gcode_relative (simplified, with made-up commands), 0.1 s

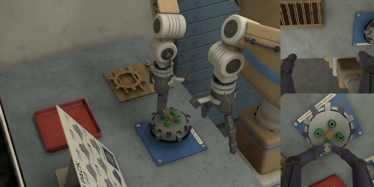R 384 -96 126, 0 0 -100, 59 81 0, 19, tips 0 -18 146, 0 18 147. L 347 171 249, 0 0 -100, 0 -100 0, 126, tips 0 75 146, 0 -74 147. Base. Camera 862 920 1128, -28 -71 -64, -92 39 -3

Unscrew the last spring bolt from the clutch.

T1 G91 G1 X0.0 Y0.0 Z0.0 A0.0 B0.0 C-6.4 S9.4
